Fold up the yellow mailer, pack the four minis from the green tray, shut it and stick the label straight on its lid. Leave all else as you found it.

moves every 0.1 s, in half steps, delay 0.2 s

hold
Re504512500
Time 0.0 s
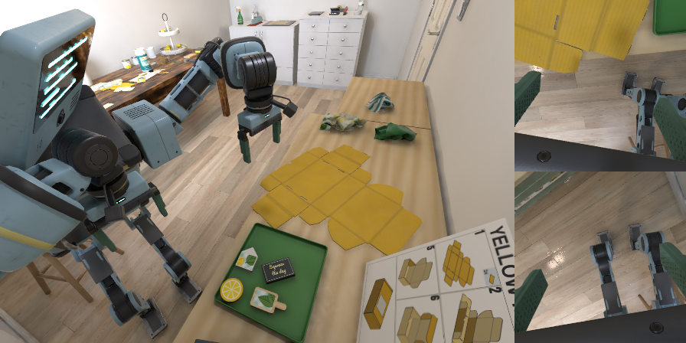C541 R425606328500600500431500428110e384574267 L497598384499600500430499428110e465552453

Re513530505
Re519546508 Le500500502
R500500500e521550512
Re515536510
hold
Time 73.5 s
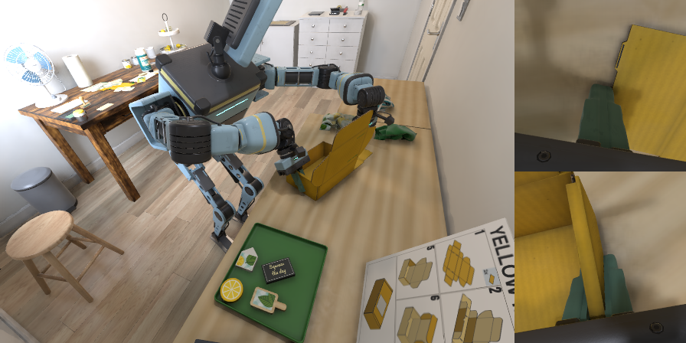C541 R530645391536583458423500436009e456574366 L597649452503600502424503435000e575600525

L493480493495502506500
L491464491
L485458486e500480498
L480456482498500502500e501476490
L478464481
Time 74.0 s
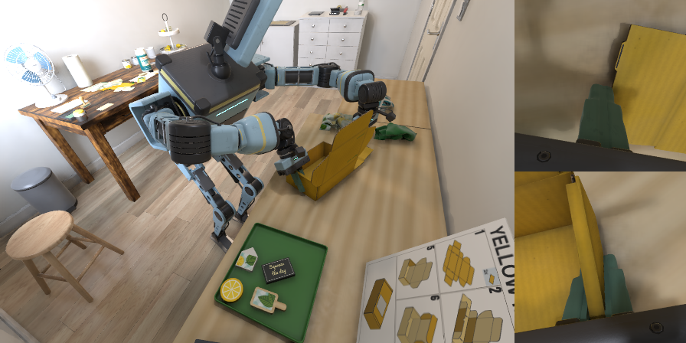C541 R530645390536583458423500436009e456574366 L596643451501600500423501436000e575597525

L495494493495500506500
L513528509491500511500
L519544514491500511500
L513540509493500509500
L506532503495500508500
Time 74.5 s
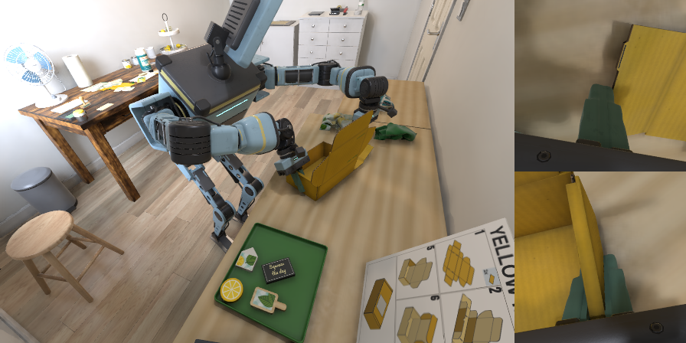C541 R530645390536583458423500436009e455574366 L596644452496600496424494436000e575598527

L502528500
L498518496498500502500
L495504493496500504500
L491490491488500515500
L491478491479500526500
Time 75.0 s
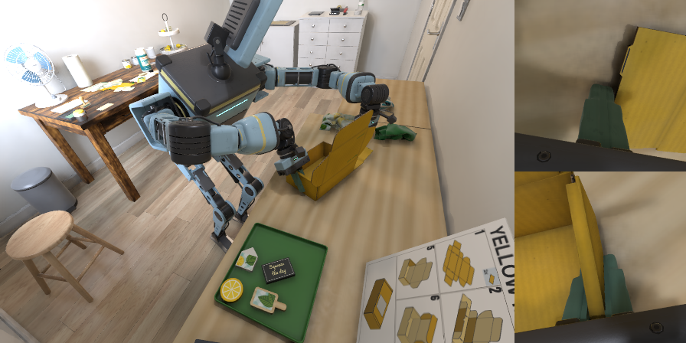C541 R530645390536583458423500436009e456574366 L596649451492599492424489436000e575601529

L487468487475500529500
L482464484477502528500
L476466479484502518500
L472474477493500509500e500490498
L471478473502500498500
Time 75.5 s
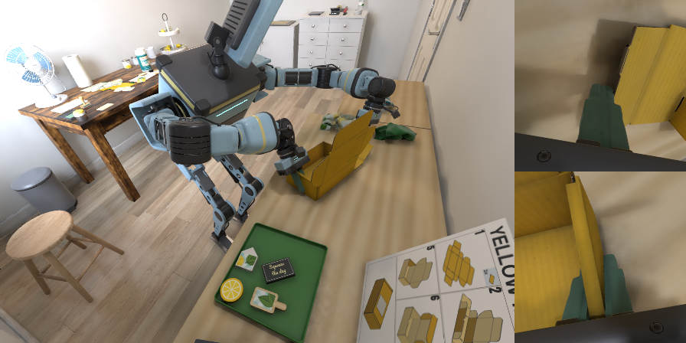C541 R530645390536584458423500436009e456574366 L593641449471592475429461441000e575603531

L473484475507500491500
L484492484507500493500
L495498493
hold
hold
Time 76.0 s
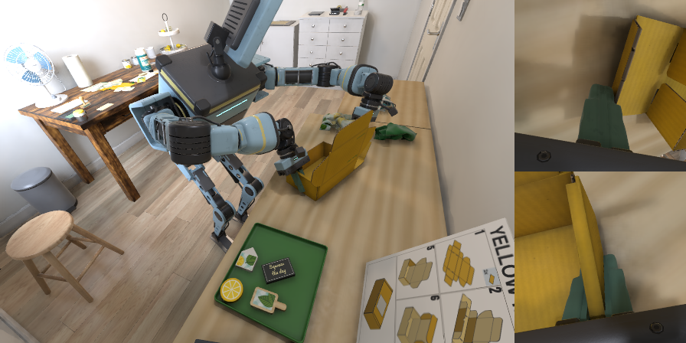C541 R530645390536584458423500436009e456574366 L588637444474594478428465440000e575600528

L500508498500500500540
L500512498500500500540
L502514500500500500540
L502516500500500500528
L498526498
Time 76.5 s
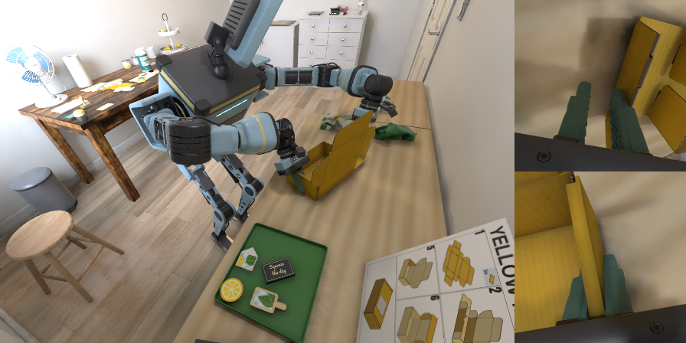C541 R530645390535584458423500436009e456574366 L588638445474594478428466440035e575600528

L498532496
L495520493
L487498489
L480478482
L476466479
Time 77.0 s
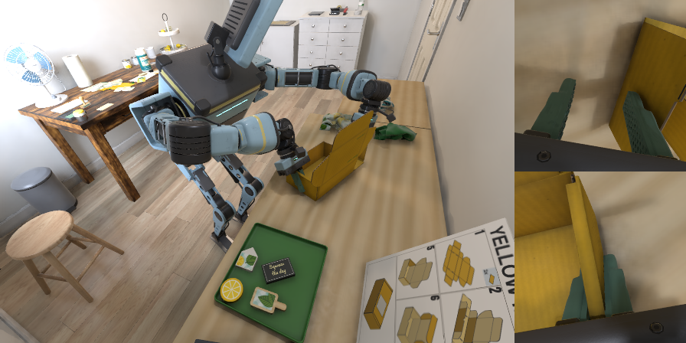C541 R530645390535584458423500436009e456574366 L587642444474594477428465440048e575602528

L473464475498500498500
L471466473494498495500
L467472470491496493500
L465478470489494491500e502488504
L463488468489494491500
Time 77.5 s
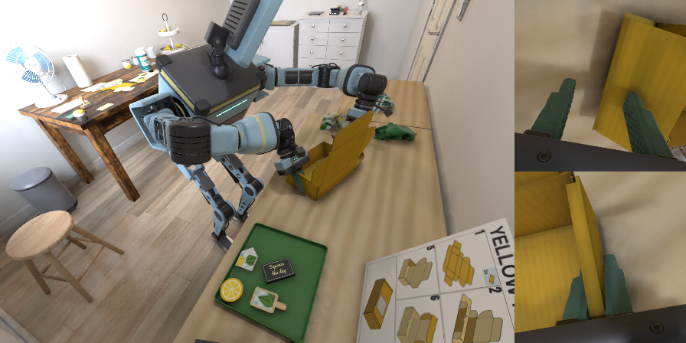C541 R530645390536583458423500436009e456574366 L579633437477594474428466440048e575599525

L463494466489494491500
L465498466487496491500
L467502468487494489500
L471504471489494487500
L475506471492496485500
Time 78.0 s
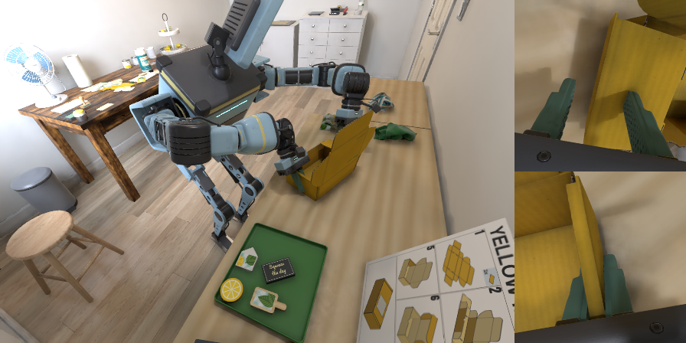C541 R530645390535584458423500436009e456574366 L570631429489592462428466440048e576599525

L483514474494496481500
L490522479497494475500
L500528486499494470500
L507528491499494470500
L508520497498496480500
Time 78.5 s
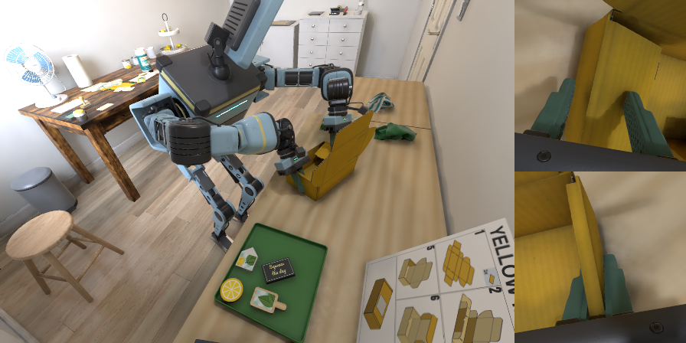C541 R530645390535584458423500436009e456574366 L565634423509590457425478438048e575599521

L506512499
hold
hold
L514516502502498484480e500496500
L522530502501498470500e498502496
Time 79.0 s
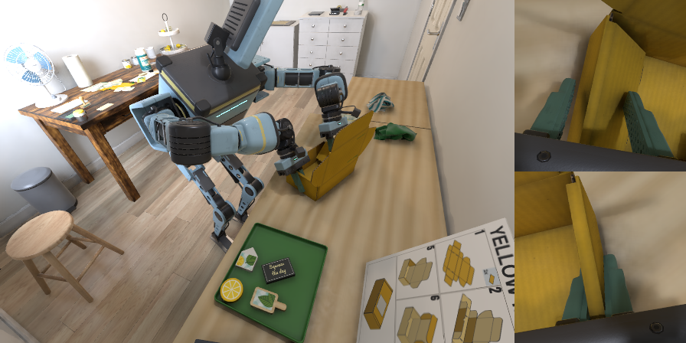C541 R530645390535584458423500436009e456574366 L566637423517588456424484437048e575600521

L520534500499498470500e498510496
L516534498497498475500e498514496
L510522499498500484500
hold
hold
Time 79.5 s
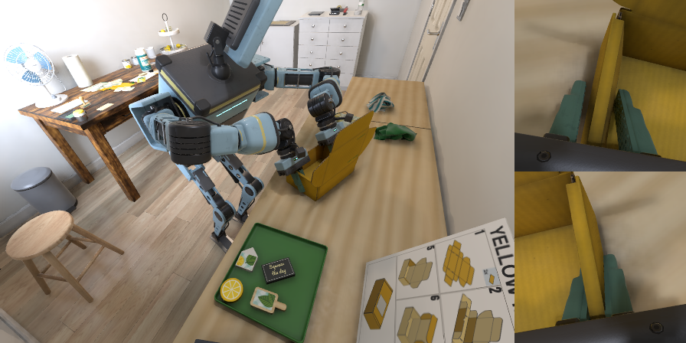C541 R530645390535584459423501436009e456574366 L569643422536581455423499436029e575602520

L508508503502498500471
hold
hold
hold
L502510500
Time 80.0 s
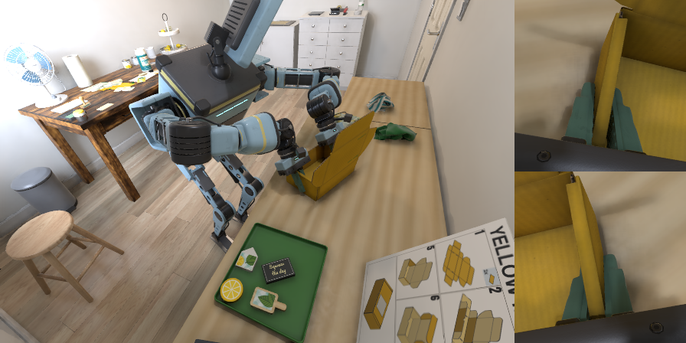C541 R530645391535584459423501436009e456574366 L569643423537581454423499436009e575602521

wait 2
L502522500504498500507
L502536500
L502546500502498500507
L502548500
L504546500500498500507
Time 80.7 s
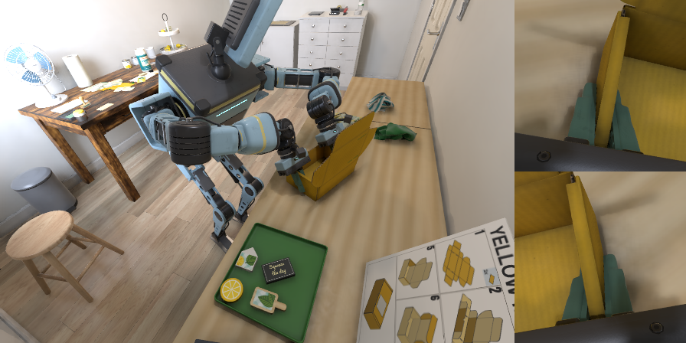C541 R530645391535584459423501436009e456574366 L569644423537581455423500436010e575603520

hold
hold
hold
hold
R504502498500500500500 L504504498500500500500
hold
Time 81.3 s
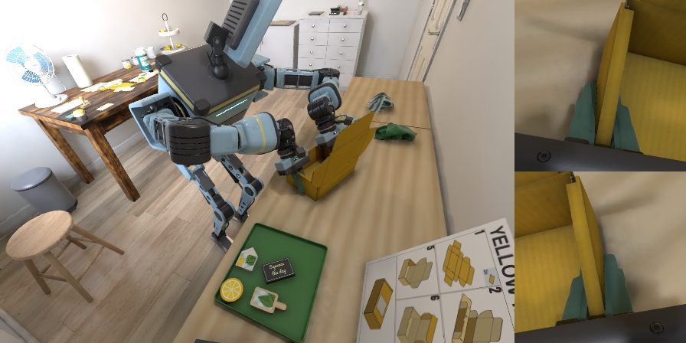C541 R530645391535584459423501436009e456575366 L569645423536583456423500436009e575603520

R502502498
hold
R500500500500500500500 L500500500500500500500
hold
hold
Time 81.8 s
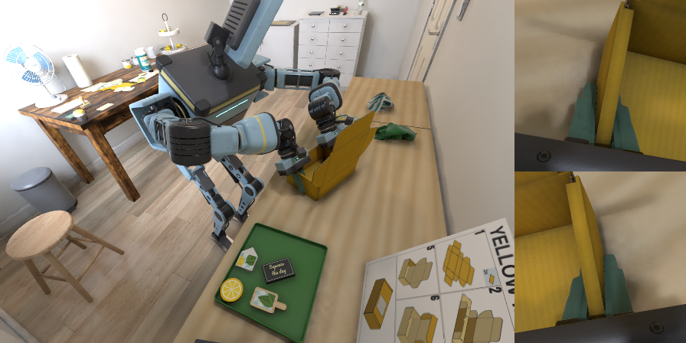C541 R530645390535584459423501436009e456575366 L569645423535583457423500437009e575603520

hold
hold
R500500500500500500540 L502500500500500500519
R500500500500500500540
R500502500500500500540
R500504500500500500535 L500502498
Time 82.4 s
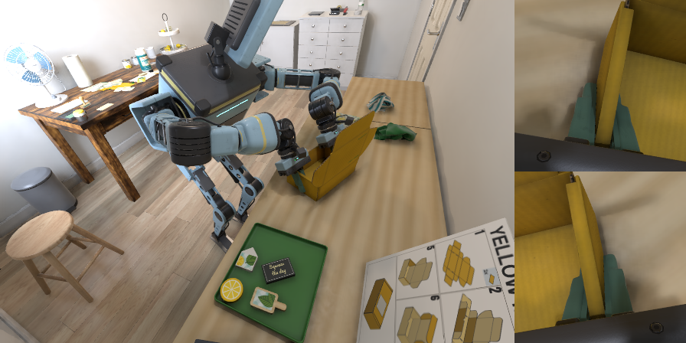C541 R530645390535584459423501436019e455574365 L570645423534584457423500437021e575603520

hold
hold
hold
L500502500
R504496500494500497500 L502504500496498496500
R508482501490500495500 L506506499494498495500
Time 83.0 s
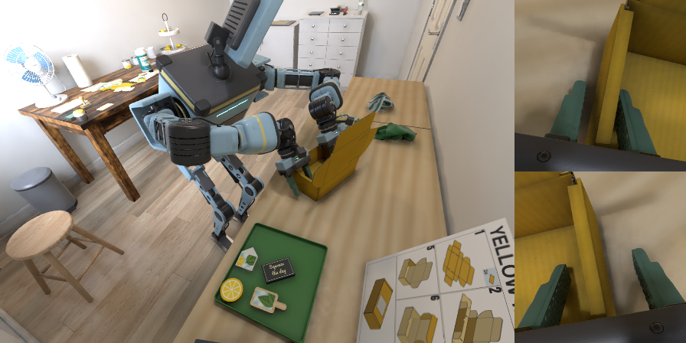C541 R530645390535585460423501436061e455574365 L570645423534583457422500437028e575603520

R501462510496500500500 L506498503
R488442521506502505500 L503480506502500500500
R473422529515502514500e481458504 L494452515506500503500
R464402534524500521500e472448503 L479424528511500509500
R450410513533500528500 L477410544516500516500
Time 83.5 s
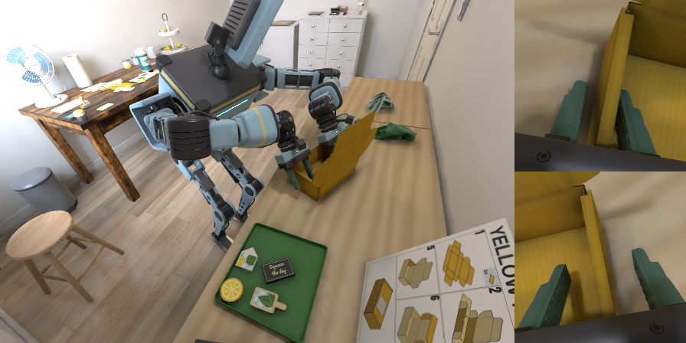C541 R529635393534585459423500437061e454568367 L570642424536583457423500436028e575600521

R433440473542500535500 L488406555524500521500
R425472435544498537500 L513422568526500521500
R429486414540492535500 L543448585518500516500e499472562
R442494401529476527500e443530466 L564468597513500509500e499484584
R461498393514456516500e452524475 L568476598509500507500e493492582
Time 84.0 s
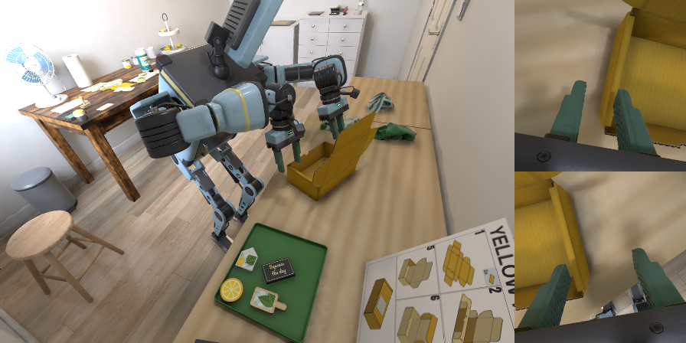C541 R513618388508599490424500435061e438568359 L569620438523593472423500437028e575589528

R475502383504442504500e464524480 L556480580507500507500
R479508377500438502500e469524485 L542488559507498507500
R481506375500438502500e477518489 L524490535
R483506375500438502500 L510496515
R483506377500438500500
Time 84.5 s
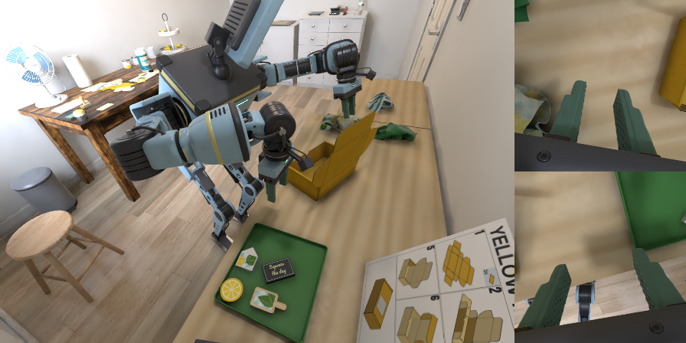C541 R505618358500600501460501408061e428574353 L584615459517596479423500436028e573588544

R483508379498438500500
R486520392498444502500
R489538412498456502500
R494554441498472500500e508520499
R497558472498486500500
